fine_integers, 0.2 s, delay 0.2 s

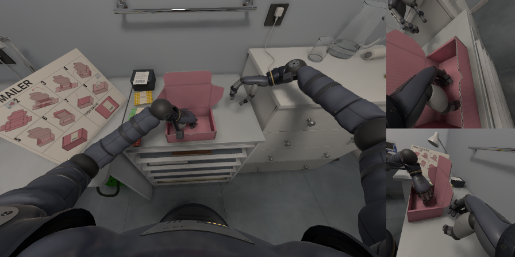R 597 -163 913, -27 40 -87, 47 85 24, 30, tips 15 24 124, 21 69 125, 4 69 126, -13 70 122, -28 72 109. L 505 61 800, 10 14 -98, -56 83 6, 48, tips 15 -15 124, 20 -77 125, 4 -79 125, -12 -80 122, -27 -81 109. Base. Camera 121 4 1356, 57 3 -82, 6 -100 0
59734,-16310,91326,-6108,-26585,-4811,2974,1505,2443,12449,2125,6918,12517,423,6915,12569,-1289,6987,12154,-2767,7230,10947,50521,6067,79987,-8649,28733,1640,4831,1453,-1474,12422,1995,-7715,12452,384,-7893,12544,-1217,-8012,12177,-2748,-8138,10941,0,0,0

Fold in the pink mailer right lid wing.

62563,-13994,90915,-6341,-26355,-5069,2997,1550,2395,12416,2123,6925,12515,424,6857,12514,-1291,6982,12157,-2765,7214,10946,50324,6333,79161,-8661,28830,1941,5027,1459,-1457,12423,2231,-8110,12572,387,-7899,12540,-1214,-8026,12177,-2754,-8153,10939,8,0,-1
